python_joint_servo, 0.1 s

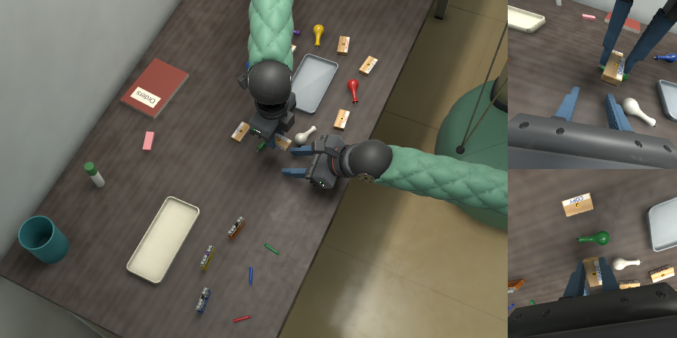R joints -11 113 -1 110 108 -71 -59, 619 -628 847, 0 0 -100, -98 21 0, 25. L joints 85 -12 -95 77 -93 28 -2, 641 -580 799, 0 -84 -55, -100 0 0, 45. Torso joints 463. Camera 1245 -333 2022, -40 -23 -88, -37 93 -8
right.servo_j([-0.187, 1.975, -0.019, 1.914, 1.881, -1.232, -1.030])
right.gripper.move(0.025)
left.servo_j([1.484, -0.203, -1.653, 1.348, -1.618, 0.488, -0.035])
left.gripper.move(0.045)
torso.move(0.463)

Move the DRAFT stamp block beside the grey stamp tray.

right.servo_j([-0.034, 2.020, -0.215, 1.954, 1.914, -1.179, -0.707])
right.gripper.move(0.020)
